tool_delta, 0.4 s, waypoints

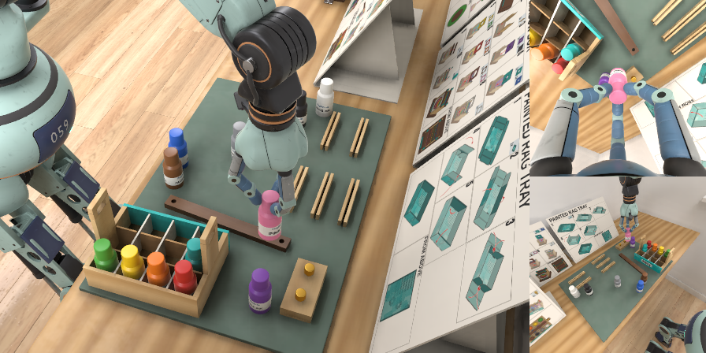R 19 631 574, 1 100 0, 100 -1 -6, 20, tips 0 -17 146, 16 9 146, -16 9 146. Base. Camera 821, 1 72 70, 100 -2 0

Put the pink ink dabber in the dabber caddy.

R504427453501500471486t500511495i485492492m515491492 B500500500
